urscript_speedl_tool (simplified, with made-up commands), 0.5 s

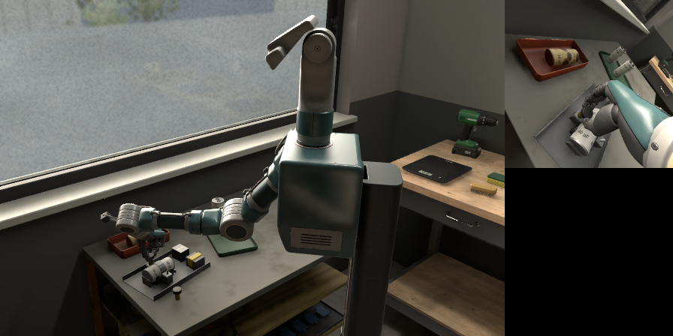R -328 905 1375, 0 100 1, 35 -1 94, 18, tips 9 30 123, 24 62 125, 7 65 126, -10 43 56, -22 42 51. Base. Camera 1800, 0 39 92, 100 -1 0

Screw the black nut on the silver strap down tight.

speedl(in_tool([0.001, 0.002, -0.001, 0.00, 0.00, -0.11]), a=5)
rq_move(246)
set_thumb([0.000, -0.012, 0.005])
set_index([0.000, 0.005, 0.003])
set_middle([0.000, 0.006, 0.003])
set_ring([0.000, 0.000, 0.000])
set_little([0.000, 0.000, 0.000])
set_base([0.000, 0.000, 0.000])
